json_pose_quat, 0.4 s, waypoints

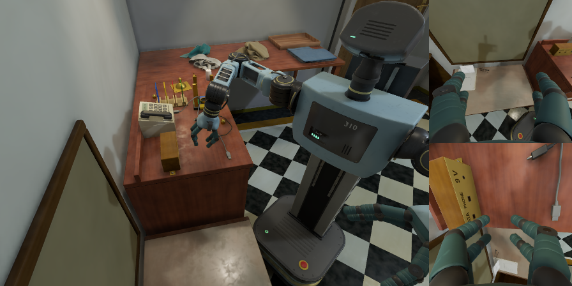R 354 -386 109, 25 -15 -96, -78 56 -29, 33, tips 18 -25 131, 19 24 131, -19 24 131, -19 -25 131. L 429 218 288, 63 -54 -56, -62 -78 6, 112, tips 19 66 131, 19 -66 131, -19 -66 131, -19 66 131. Base. Camera 756 173 715, -48 -57 -67, -75 66 -2
{"right": {"position": [0.354, -0.386, 0.109], "rotation": [0.078, -0.451, 0.880, -0.123], "gripper": 0.033, "thumb": [0.018, -0.025, 0.131], "index": [0.019, 0.024, 0.131], "middle": [-0.019, 0.024, 0.131], "ring": [-0.019, -0.025, 0.131]}, "left": {"position": [0.429, 0.218, 0.288], "rotation": [0.178, 0.838, -0.277, 0.434], "gripper": 0.112, "thumb": [0.019, 0.066, 0.131], "index": [0.019, -0.066, 0.131], "middle": [-0.019, -0.066, 0.131], "ring": [-0.019, 0.066, 0.131]}, "base": [0.000, 0.000, 0.000]}

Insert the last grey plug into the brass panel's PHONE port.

{"right": {"position": [0.378, -0.314, 0.068], "rotation": [0.034, -0.564, 0.824, -0.040], "middle": [-0.019, 0.025, 0.131]}, "left": {"rotation": [0.178, 0.838, -0.277, 0.435]}}
